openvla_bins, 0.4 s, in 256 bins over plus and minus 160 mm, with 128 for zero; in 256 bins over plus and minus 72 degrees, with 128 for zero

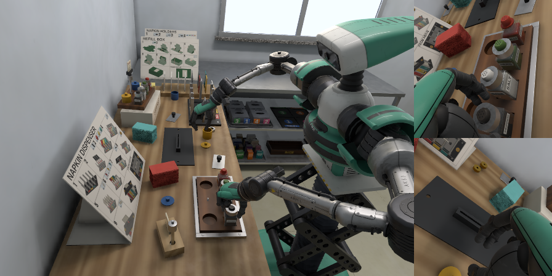R -27 -49 1284, -7 85 53, -100 -2 -10, 30, tips 15 24 124, 24 69 126, 6 69 125, -10 40 66, -22 39 59. L 81 229 909, -5 83 55, 66 44 -61, 49, tips 15 -15 125, 24 -78 125, 6 -79 126, -10 -40 66, -21 -39 60. Base. Camera 751, 7 -85 -53

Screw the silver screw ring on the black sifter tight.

128 128 128 128 128 128 81 128 128 128 128 128 128 128 128 128 128 128 128 128 128 128 128 128 128 132 74 94 130 128 128 128 128 128 128 128 128 128 128 128 128 128 128 128 128 128 128
